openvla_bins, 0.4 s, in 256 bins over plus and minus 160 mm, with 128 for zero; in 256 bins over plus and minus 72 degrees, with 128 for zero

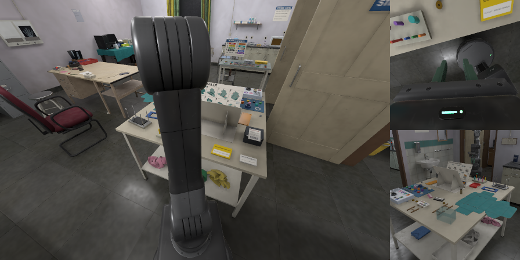R -42 -17 706, 0 76 64, 85 34 -40, 36. Base. Head -4 40. Camera 674, 0 -77 -64

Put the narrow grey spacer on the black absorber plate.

128 128 128 128 128 128 84 97 28 137 128 128
